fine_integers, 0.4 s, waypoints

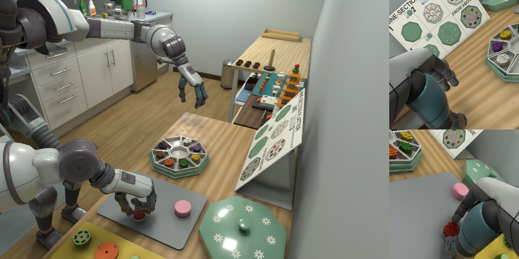R 759 -196 44, 0 1 -100, 87 50 1, 18, tips 21 31 153, 23 85 155, 9 54 93. L 677 357 136, -1 0 -100, -98 17 1, 59, tips 21 -18 153, 33 -98 154, 9 -98 154. Base. Camera 1071 -577 647, -31 78 -55, 92 39 5
75866,-19644,4382,-15696,-27189,-195,1806,2117,3101,15347,2268,8491,15479,897,5404,9262,67734,35712,13582,20157,-24052,-64,5949,2120,-1808,15305,3330,-9751,15431,892,-9844,15431,0,0,0

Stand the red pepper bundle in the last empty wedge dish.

75870,-19654,4570,-15698,-27189,-195,166,2217,3701,15247,2368,7991,15379,902,5415,8555,67737,35718,13603,20167,-24063,-94,5984,2132,-1782,15305,3328,-9774,15432,889,-9853,15427,17,-2,0
